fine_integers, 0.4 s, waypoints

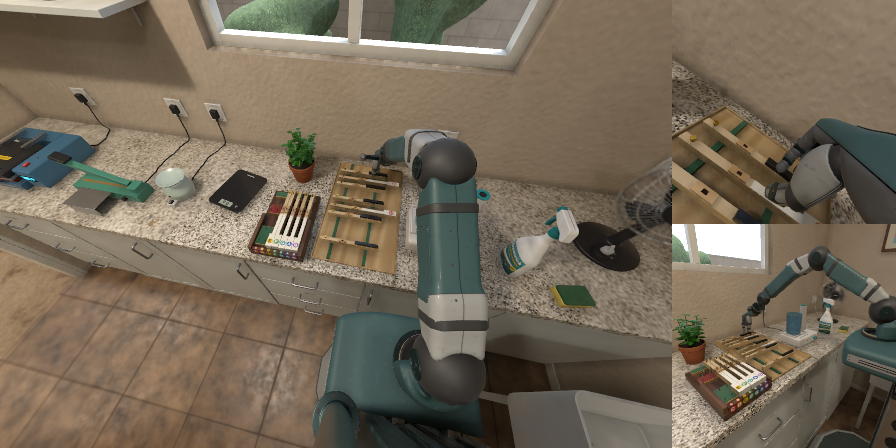R 749 154 88, 0 18 -98, 100 -5 0, 8, tips 15 30 124, 15 64 125, 6 43 74. Base. Head 10 56. Camera 11 185 757, 55 10 -83, 17 -98 0
74900,15415,8804,-21766,-20789,-1888,819,1469,3039,12450,1546,6378,12539,619,4338,7409,0,0,0,1751,9772

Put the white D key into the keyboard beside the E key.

74935,15280,3485,-21813,-20773,-1973,842,1482,3048,12451,1542,6351,12534,603,4370,7376,-2,1,-1,1743,9768
